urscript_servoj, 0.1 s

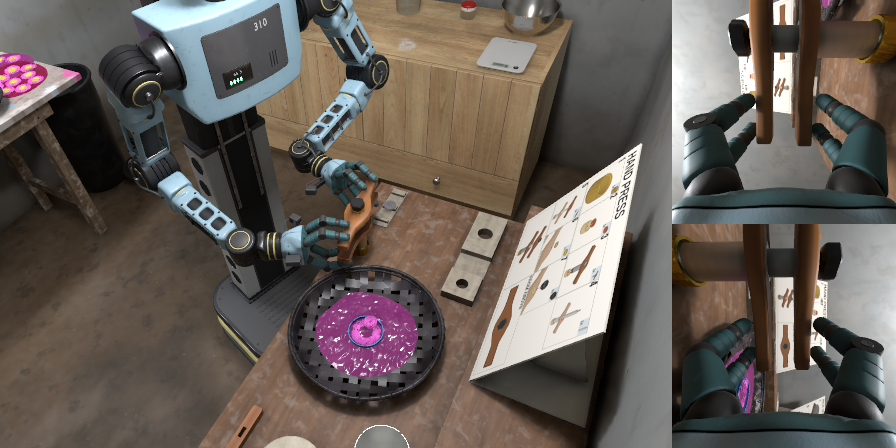R joints -21 3 -5 103 100 -42 -103, 445 -58 908, 69 73 0, -1 0 100, 63, tips 19 -41 131, 19 38 131, -19 39 132, -19 -40 132. L joints 6 33 -82 109 -81 -83 103, 372 85 907, 100 5 0, 0 0 -100, 62, tips 19 40 130, 19 -38 131, -19 -37 131, -19 41 131. Torso joints 757. Base. Camera 1025 -522 1745, -55 42 -72, 67 74 -8
servoj([-0.3714, 0.0470, -0.0889, 1.8000, 1.7538, -0.7259, -1.7999]) # right
rq_move(111) # right
set_thumb([0.019, -0.041, 0.131]) # right
set_index([0.019, 0.038, 0.131]) # right
set_middle([-0.019, 0.039, 0.132]) # right
set_ring([-0.019, -0.040, 0.132]) # right
servoj([0.0985, 0.5703, -1.4248, 1.9005, -1.4157, -1.4571, 1.7927]) # left
rq_move(114) # left
set_thumb([0.019, 0.040, 0.130]) # left
set_index([0.019, -0.038, 0.131]) # left
set_middle([-0.019, -0.037, 0.131]) # left
set_ring([-0.019, 0.041, 0.131]) # left
set_torso([0.757])
set_base([0.000, 0.000, 0.0000])

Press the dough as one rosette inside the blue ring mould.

servoj([-0.3715, 0.0480, -0.0891, 1.8016, 1.7522, -0.7247, -1.7980]) # right
rq_move(86) # right
set_thumb([0.019, -0.044, 0.131]) # right
set_index([0.019, 0.045, 0.130]) # right
set_middle([-0.019, 0.046, 0.131]) # right
set_ring([-0.019, -0.045, 0.131]) # right
servoj([0.0989, 0.5713, -1.4246, 1.9021, -1.4151, -1.4563, 1.7919]) # left
rq_move(87) # left
set_thumb([0.018, 0.044, 0.131]) # left
set_index([0.019, -0.045, 0.131]) # left
set_middle([-0.019, -0.046, 0.131]) # left
set_ring([-0.019, 0.045, 0.131]) # left
set_base([0.000, 0.000, 0.0001])
